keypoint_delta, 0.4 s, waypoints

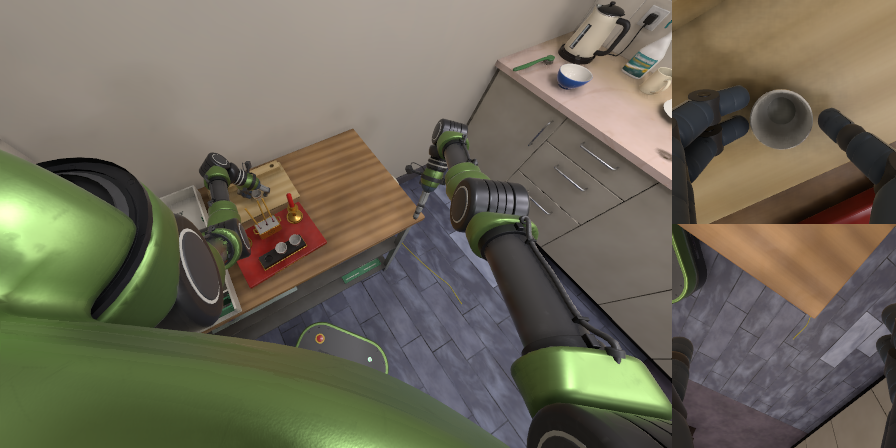R 296 742 496, 0 100 0, 35 0 94, 126, tips 0 -75 146, 12 74 147, -12 74 147. L -326 867 599, 1 97 22, 100 0 -4, 48, tips 0 33 145, 12 -32 146, -12 -32 146. Base. Camera 911, 0 88 47, 100 0 0

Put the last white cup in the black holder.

R500500500 L500500499495499501506499500t500496500i500504500m500504500 B500500500
